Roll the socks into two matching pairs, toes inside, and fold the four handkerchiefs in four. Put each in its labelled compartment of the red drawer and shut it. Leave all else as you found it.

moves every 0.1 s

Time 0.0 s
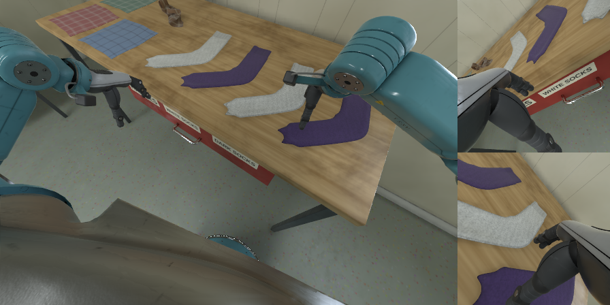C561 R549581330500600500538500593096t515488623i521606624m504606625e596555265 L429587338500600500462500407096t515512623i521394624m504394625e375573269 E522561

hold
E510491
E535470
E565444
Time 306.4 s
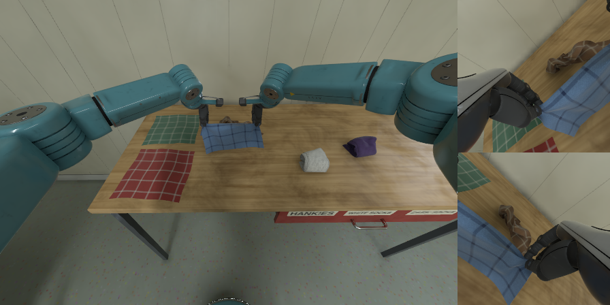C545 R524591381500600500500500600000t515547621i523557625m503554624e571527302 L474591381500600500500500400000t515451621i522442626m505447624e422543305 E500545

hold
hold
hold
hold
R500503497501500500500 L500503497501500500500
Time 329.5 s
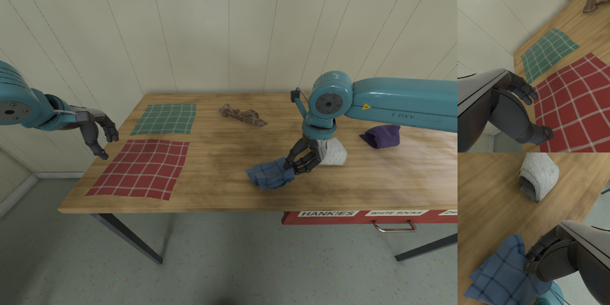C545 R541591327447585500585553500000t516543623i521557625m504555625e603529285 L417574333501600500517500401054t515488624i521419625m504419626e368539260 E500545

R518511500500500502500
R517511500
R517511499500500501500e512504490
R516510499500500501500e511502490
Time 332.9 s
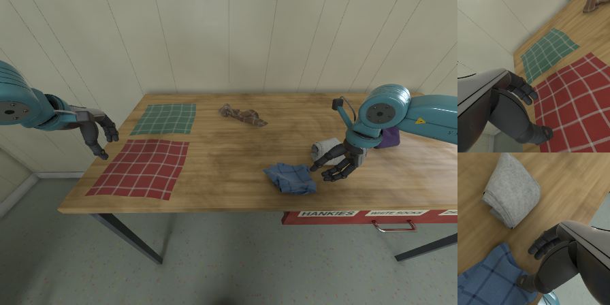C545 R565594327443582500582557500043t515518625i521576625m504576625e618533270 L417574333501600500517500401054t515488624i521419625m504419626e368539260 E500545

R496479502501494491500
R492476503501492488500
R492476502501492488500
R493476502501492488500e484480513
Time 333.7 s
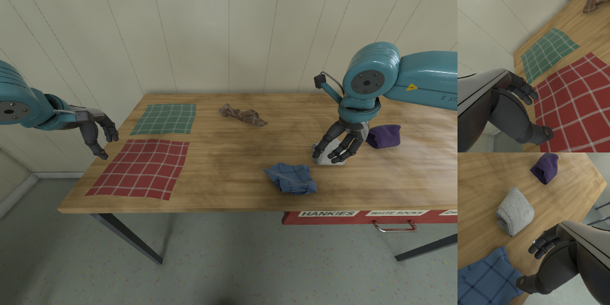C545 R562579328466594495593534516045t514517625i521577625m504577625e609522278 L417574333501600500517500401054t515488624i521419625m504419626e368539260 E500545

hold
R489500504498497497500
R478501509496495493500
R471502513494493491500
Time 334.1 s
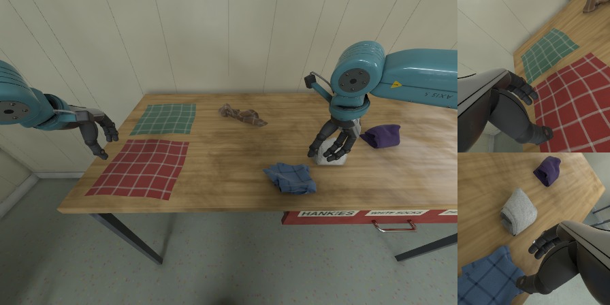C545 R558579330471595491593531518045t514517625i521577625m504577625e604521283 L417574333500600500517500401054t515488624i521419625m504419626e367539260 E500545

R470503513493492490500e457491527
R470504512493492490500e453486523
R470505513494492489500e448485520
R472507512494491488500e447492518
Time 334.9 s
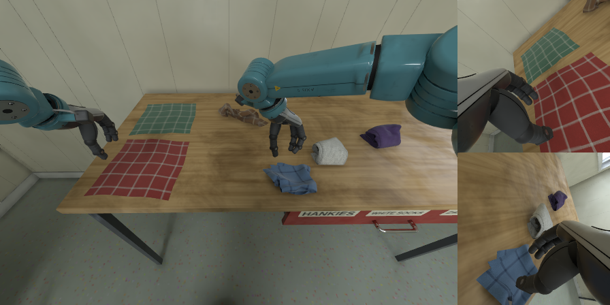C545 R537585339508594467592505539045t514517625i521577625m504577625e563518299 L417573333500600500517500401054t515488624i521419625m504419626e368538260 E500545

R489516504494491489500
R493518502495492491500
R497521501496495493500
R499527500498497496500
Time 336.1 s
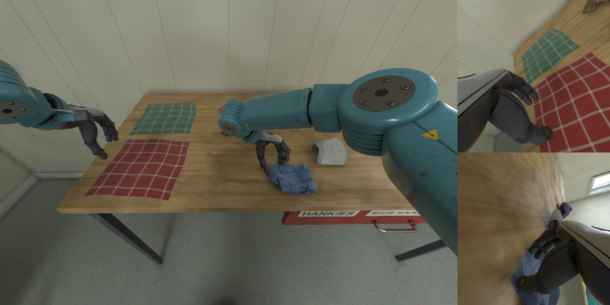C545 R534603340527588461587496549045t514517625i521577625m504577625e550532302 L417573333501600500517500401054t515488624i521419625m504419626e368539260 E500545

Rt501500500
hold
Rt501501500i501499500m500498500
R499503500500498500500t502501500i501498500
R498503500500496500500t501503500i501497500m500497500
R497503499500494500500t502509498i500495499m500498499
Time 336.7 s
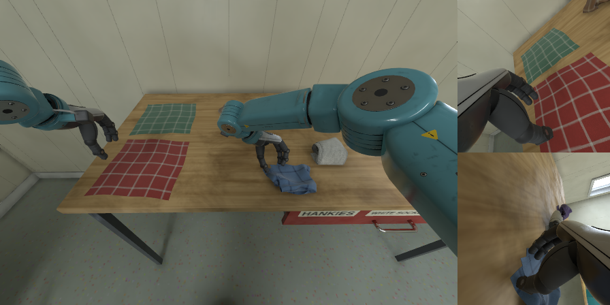C545 R534603340528588462585495552043t514517625i521576625m504575625e550532302 L417573333501600500517500401054t515488624i521419625m504419626e368539260 E500545

R497503499500494500500t502518496i500489498m500495498
R497503500500493500500t503527493i500482497m500492498
R497502499500493500500t503528491i500480495m500490497
R497502499500493500500t502519494i500485496m500491498
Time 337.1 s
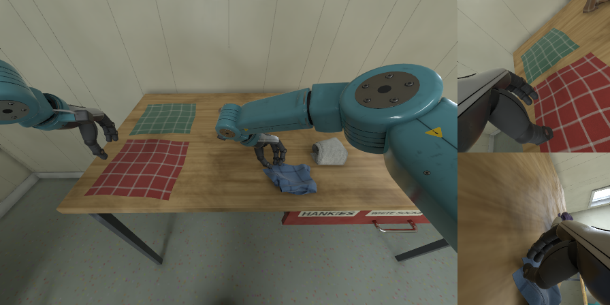C545 R533603340532588465580494560006t517543618i521560622m504567623e550530302 L417573333501600500517500401054t515488624i521419625m504419626e368538260 E500545

R497501499500493500500t498480506i501511503m500503502
R497500500500492500500
R498501500500491500500t498480506i501512504m500505503
R498502500500491500500i500508503m500501501
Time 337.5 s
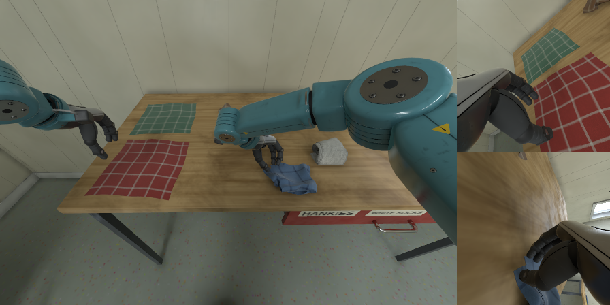C545 R532603340536588470572494569026t515526624i521566624m504569625e551528302 L417573333501600500517500401054t515488624i521419625m504419626e368539260 E500545

R498502500500491500500t500499500m500499500
R498503500500491500500i501506501
R498503500500491500500t501500500
R498503500499494501500
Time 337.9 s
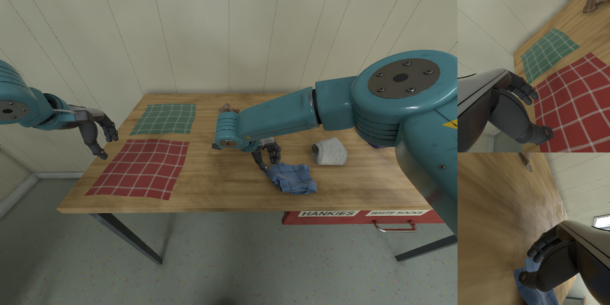C545 R531603340540588475563493577029t514526624i521570626m504568625e552526301 L417573333501600500517500401054t515488624i521419625m504419626e368539260 E500545

R499503500499497501500
Ri501501500
Ri502500500
Ri502499500
Rt501503500i501498500m500499500
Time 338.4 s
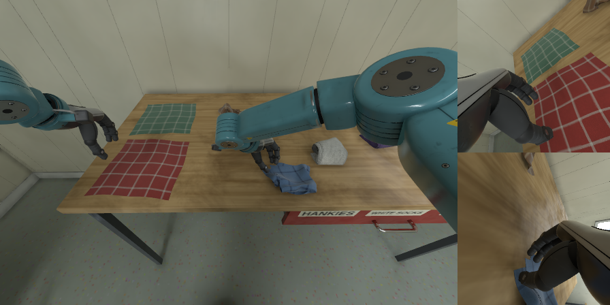C545 R531603340541588476561493579029t515525624i521571625m504568625e552526301 L417573333501600500517500401054t515488624i521419625m504419626e368539260 E500545

R500502500t501507499i500495499m500498500
R500498500t501512497i499492498m500496499
R500494500499501500500
R502494500499506501500t500502499i500497499m500499499
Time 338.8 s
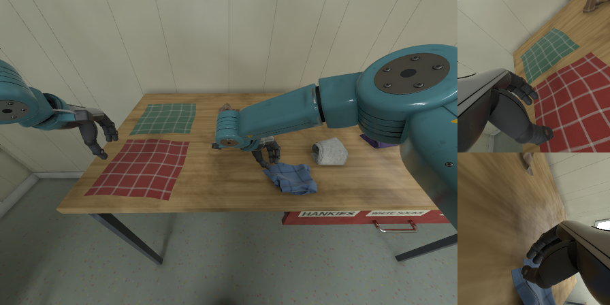C545 R531601340540588475562494578013t516536622i520564624m504565624e553525301 L417573333501600500517500401054t515488624i521419625m504419626e368538260 E500545

R503497500499511502500t500493502i500503501m500503501
R505500501499513502500t499486503i501508502m500507501
R505500501499513501500t500490502i500506501m500505501
R505500500498514501500t500490501i500507501m500506501
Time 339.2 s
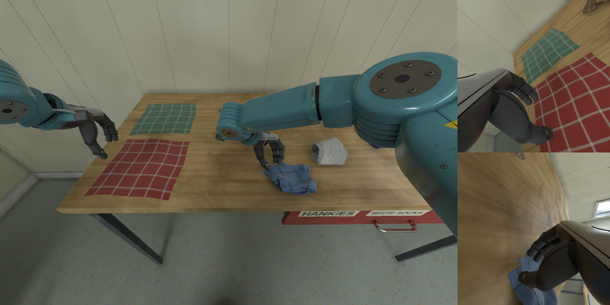C545 R533601340532589467576497565031t515525624i521570625m504571625e553527301 L417573333501600500517500401054t515488624i521419625m504419626e368538260 E500545

R505500500498514502500t500497500i500501500m500501500
R505500500499513502500t500494500i500505500m500505500
R505500501499512501500
R503501500499508501500
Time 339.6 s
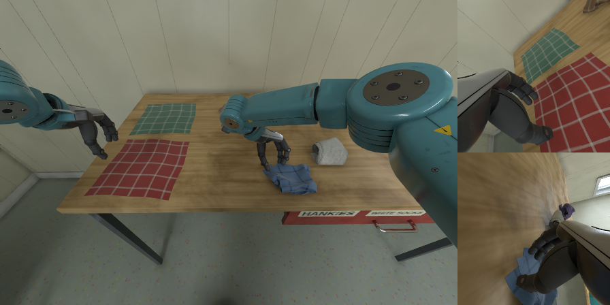C545 R534601340523588459587500550042t515519624i521575625m504575625e552530302 L417573333501600500517500401054t515488624i521419625m504419626e368538260 E500545

hold
R500502500
R500504500
R500505500
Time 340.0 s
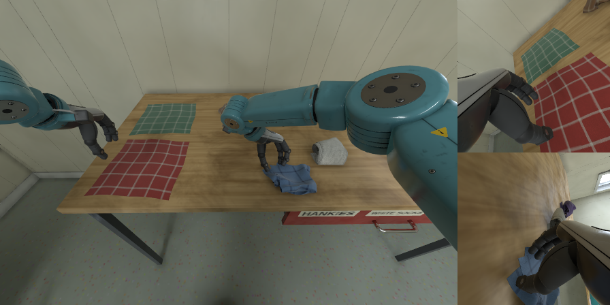C545 R534602339522588459587501549043t515518624i521576625m504576625e552531302 L417573333501600500517500401054t515488624i521419625m504419626e368538260 E500545

R500505500
R500504500
hold
hold
Rt500501500i501499501m500499500
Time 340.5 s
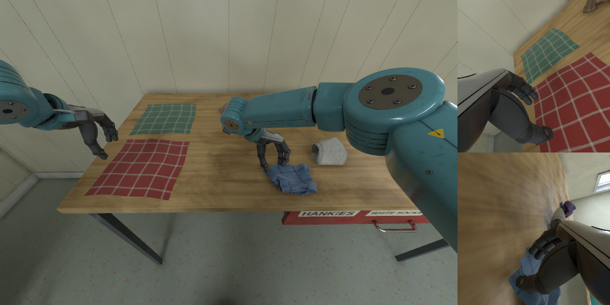C545 R534602340523589460587500549043t515518624i520576625m504576625e552532302 L417573333501600500517500401054t515488624i521419625m504419626e368539260 E500545

R499503500499498500500
R498503500499496500500t500502500i501498500m500497500
R497503499500494501500t500504500m500499500
R496503499500493501500t501509499i501494499m500497499
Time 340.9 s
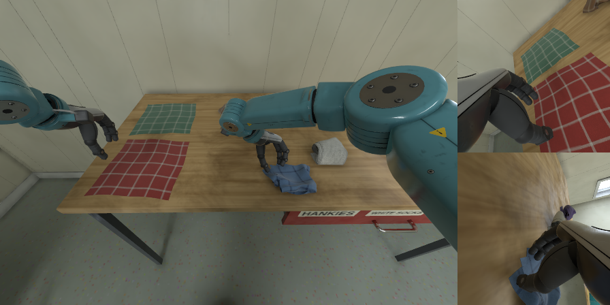C545 R534602340526589461584499554039t515521624i520575625m504574625e552531302 L417573333501600500517500401054t515488624i521419625m504419626e368539260 E500545

R496503500499493501500t501517496i501489498m500495498
R496503500499493501500t501518495i501486497m500494498
R496503499499493501500t501519495i500485497m500493499
R497502499499492501500t501508498i500492499
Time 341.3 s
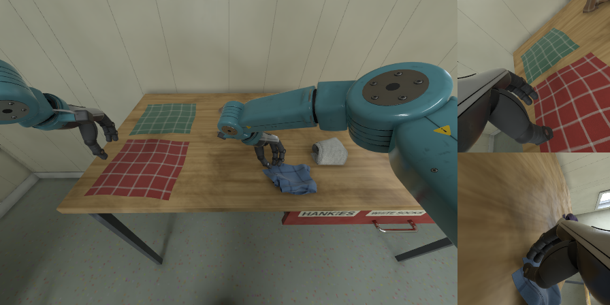C545 R533603340529588463578500562007t517542619i520560622m504567623e552530302 L417573333501600500517500401054t515488624i521419625m504419626e368538260 E500545

R497501500500492500500t499485505i501507503m500502502
R497501500500492500500t498482505i501511504m500502502
R497501500500491500500i501512504
R498502500500490501500t500496501i501510503m500499500
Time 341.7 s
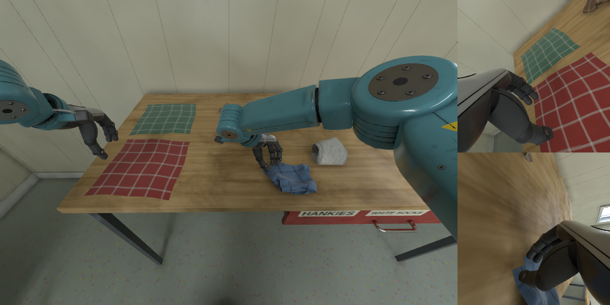C545 R531602340534588468570500572025t515526624i520565625m504568625e553528302 L417573333501600500517500401054t515488624i521419625m504419626e368539260 E500545

R498503500500490501500i501509502
R498503500499490500500i502509501
Ri502508501
hold
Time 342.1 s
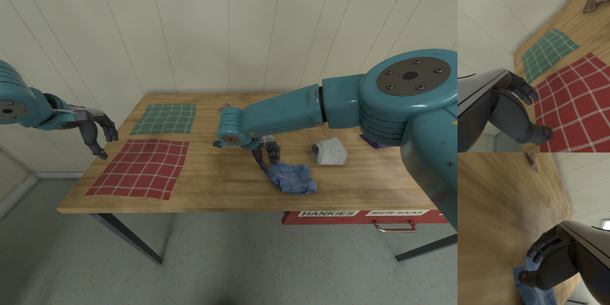C545 R531602340537588471562500579027t515526625i521569626m504567625e554526301 L417573333501600500517500401054t515488624i521419625m504419626e368539260 E500545

R500504501500499501500
Ri502505501
hold
hold
R500488501i502504501e499489498 L509500501500501500500
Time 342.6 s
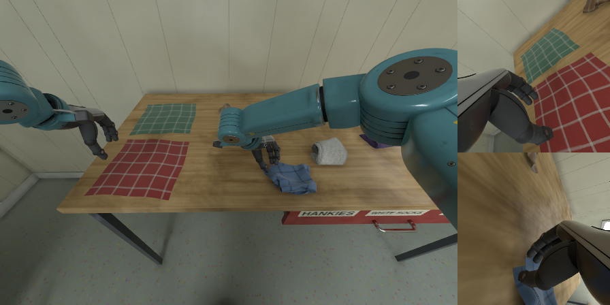C545 R531602340537588472561499579027t515526625i521569626m504567625e554526301 L417573333501600500517500401054t515488624i521419625m504419626e368539260 E500545

R500474500t500499500i502505501m500501500 L518500500500502500500t501499500i500501500
R500468499500497503500i500499500 L524500499500503500500
R500472498501493505500t500498500i499498499m500502500 L526500499500503500500
R501475499502490508500m500502500 L529500500500503500500t500499500i500501500m500501500e511497519
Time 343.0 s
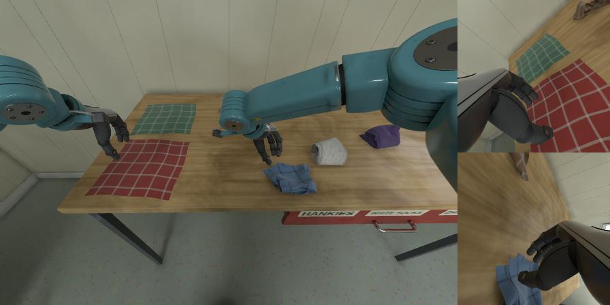C545 R531591340535590474557501582030t515525625i522571626m504568625e558518299 L426574333500600500513500401053t515487624i521419625m504419626e371539265 E500545

R501476497503487510500t500498500m500502500 L531500499500503500500e514495521
R501477495504486510500t500497500i499501500m500502500 L532500498500503500500t500495500i500503500m500502500
R501479494504486510500m500502500 L533501498500503500500t500498500i500501500
R501482493503486511500t500497500i500503500m500503500 L533501499500504500500t500495500i500503500m500502500
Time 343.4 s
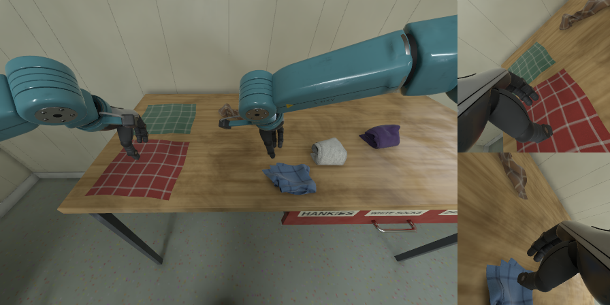C545 R531582339526596485539503592033t515522625i521571626m504571625e572510295 L440574332500600500509500400048t515484624i521421625m504421626e377538275 E500545

R501483492503486511500i500502500m500502500 L533500500499504500500t499500500i500501500m500501500
R501486491503486511500t500497500i500503500m500503500 L533500499499504500500t500501500
R500489491503486510500t500498500 L531500499500503500500t500501500m500501500
R500492490503487509500t500497500i500503500m500503500 L529500499500503500500
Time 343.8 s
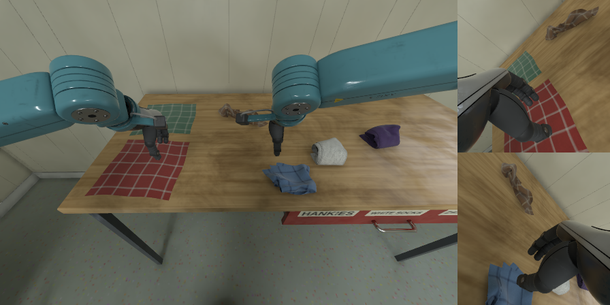C545 R531576335513599494519503598039t515520625i521574626m504574625e586507288 L453574332500600499503499400047t515484624i521422625m504422626e385538284 E500545

R500493490503488509500 L527500499500503500500e519496516
R500496491502489508500t500497500i500502500m500503500 L525500499500503500500
R501499492502491507500 L521500499
R500500495501495504500i500501500m500501500 L512500500500501500500
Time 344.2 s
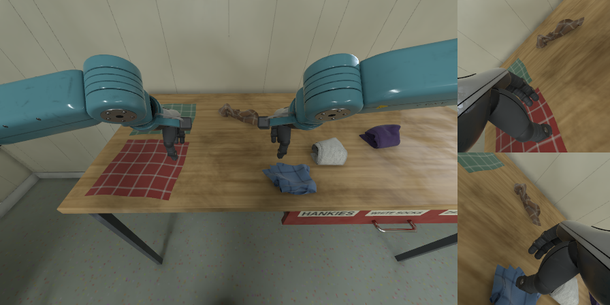C545 R530574331501600500502500600045t515517625i521576626m504577625e597509283 L464574331500600499499499400047t515484624i521422625m504422625e393536290 E500545

R500500498
hold
hold
hold
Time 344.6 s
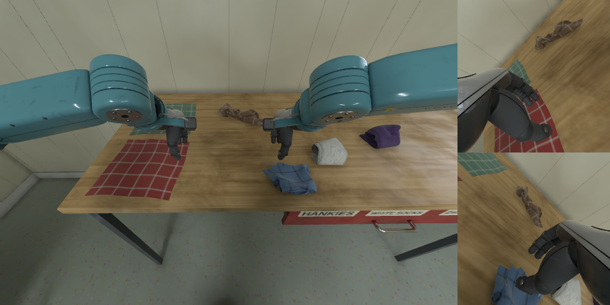C545 R530574331500600500501500600046t515517625i521577626m504578625e598510283 L465574331500600499499499400047t515484624i521422625m504422625e394536290 E500545

B500505500
B499515499
R498500500500500500500 B499526497
B499536496
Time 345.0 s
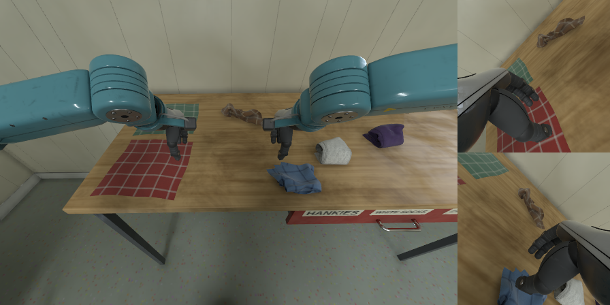C545 R530574331500600500501500600046t515517625i521577626m504578625e598510283 L465574331500600499499499400047t515484624i521422625m504422625e394536290 E500545

B499545496
B499552495
B499558494
B498562494
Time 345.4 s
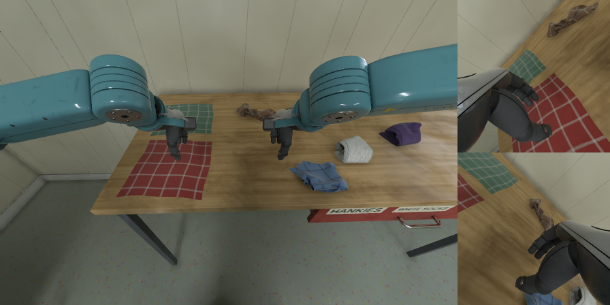C545 R530574331500600500501500600046t515517625i521577626m504578625e598510283 L465574331500600499499499400047t515484624i521422625m504422625e394536290 E500545

L500501500 B498564493
B499564493
B499563494
B498560494
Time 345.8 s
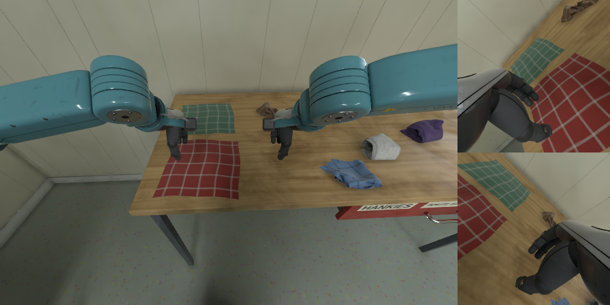C545 R530574331500600500501500600046t515517625i521577626m504578625e598510283 L465574331500600499499499400047t515484624i521422625m504422625e394537290 E500545

B498555494
B499549495
B499541496
B499531497
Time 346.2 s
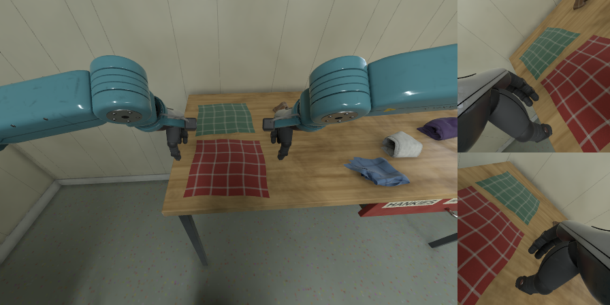C545 R530574331500600500501500600046t515517625i521577626m504578625e598510282 L465574331500600499499499400047t515484624i521422625m504422625e394537290 E500545

B499521498
B500511499
hold
hold
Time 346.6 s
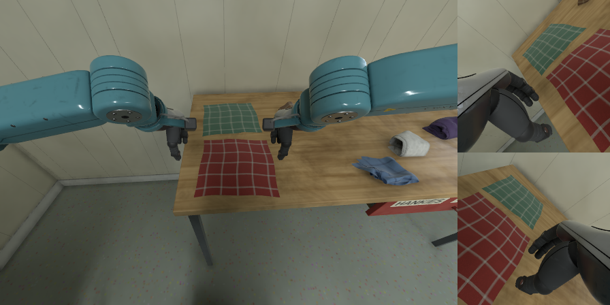C545 R530574331500600500501500600046t515517625i521577626m504578625e598510283 L465574331500600499499499400047t515484624i521422625m504422625e394537290 E500545

hold
hold
hold
hold
hold
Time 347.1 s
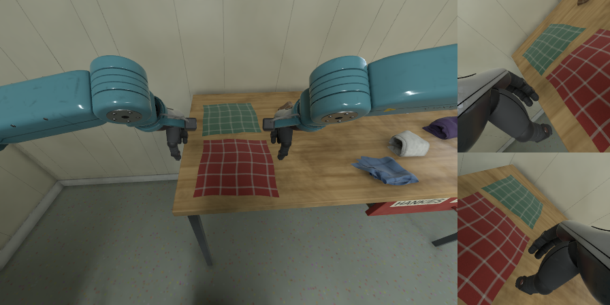C545 R530574331500600500501500600046t515517625i521577626m504578625e598510283 L465574331500600499499499400047t515484624i521422625m504422625e394537290 E500545

R499506506 L507505507
R499513513 L514511514i500501500
R499518518500501500500 L519516518500501500500
R499520518 L520518518t500499500m500501500
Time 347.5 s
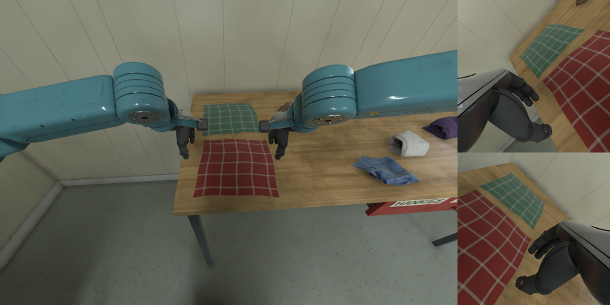C545 R530578335500600500501500600046t515517625i521577626m504578625e596513285 L470578336500600499499499400046t515484624i521423625m504422625e399539293 E500545

R499522516 L518521517501501500500
R499524514500501500500t500501500i500499500m500499500 L517523516
R499524512 L514525513501501500500
R500525510501501500500 L511525510t500499500i500501500m500501500
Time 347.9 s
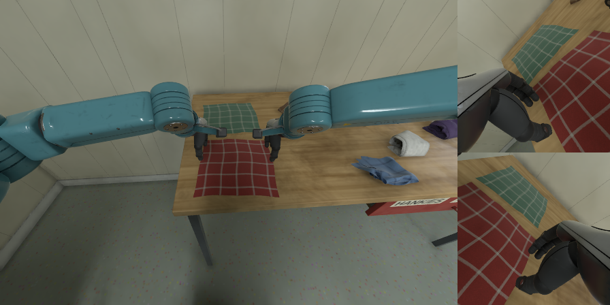C545 R529588342500600499503501600045t515517625i521576626m504577625e593518289 L477587343499600500497500400045t515483624i521423625m504423625e406544297 E500545

R500525506501501500500 L507526506500501499500e507511502
R500523503 L504525504
R500521501 L501523502
R500519501 L500520500
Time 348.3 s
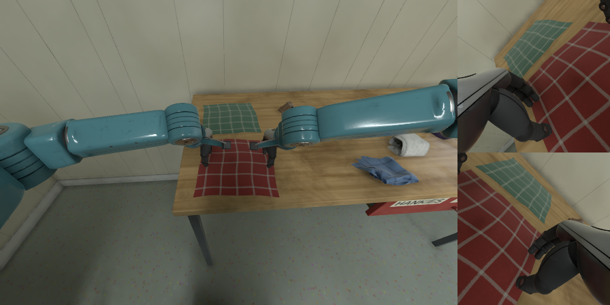C545 R529598343500600500504500600044t515517625i521576626m504577625e592524292 L479598345500600499497499400043t515483624i521424625m504424625e408549297 E500545

R500513500 L500514500
R499506500 L500507500
R499503500e498499501 L500504500
R500504500e497498501 L500504500
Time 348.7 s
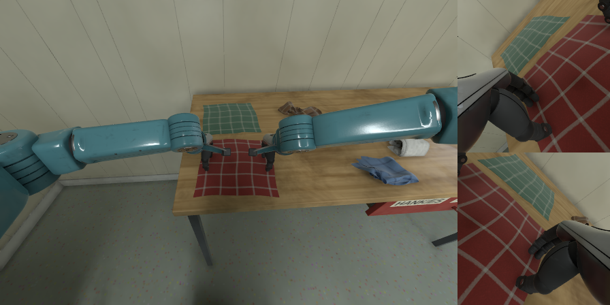C545 R529602344500600500503500600044t515517625i521576626m504577625e591526293 L480602345500600500496500400043t515482624i521424625m504424625e408551297 E500545

R501504500e500500500 L500504500
R500503500 L500503500
R500502500 Lm500499500
Rt500502500i500498500m500498500 Lm500499500
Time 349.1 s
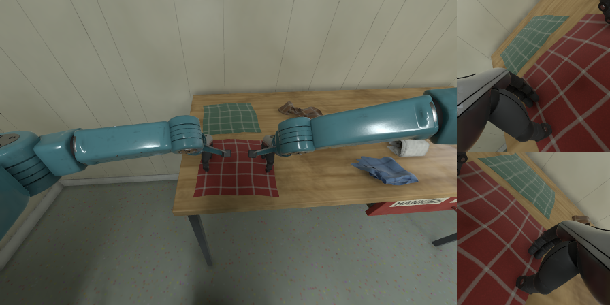C545 R529603344500600500503500600044t515517624i521576626m504577625e591526293 L480603345500600500497500400043t515483624i521424625m504424625e408552297 E500545

R500502499t501506499i500495499 L500503499t500494499i500504500m500502500
R500502498t501514498i500491498m500496499 L500503498t501486498i500509499m500504500
R500502498t502523495i500485497m500493498 L500502497t502476494i500516497m500508498
R501502498t503529491i499481495m500489497 L499502497t503468490i499522494m500512497
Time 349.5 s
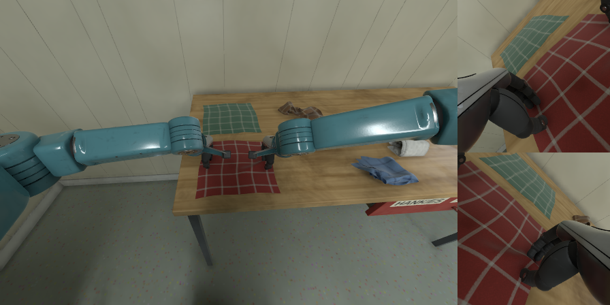C545 R529604343500600500503500600017t516535622i521563623m504571624e591526293 L480603344500600500497500400016t517465621i521436624m504430624e408552297 E500545

R501501498m500490498 L499502497t502478492i499516495m500511497
R500500497t498485504i500509503m500502502 Lt498516505i500491503m500498502
Rt498479506i501512504m500504503 L500500498
R500499498m500503503 L500500498t498518506i501491503m500496503
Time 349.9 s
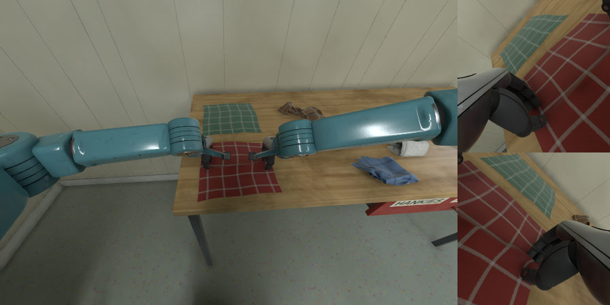C545 R529603342500600500503500600024t515528624i521566625m504568625e591526293 L479603343500600500496500400022t515471624i520435624m504432624e408552297 E500545

R500501498t500494502 L500501498i501495502m500499502
R500502498t500502500i500499500m500498500 L500502498t500500501i501499501m500501501
R500502497t500507499i500497499 Lt500495500
R500502497t501514497i500492498m500496499 L500503497t501489498i500505499m500502499
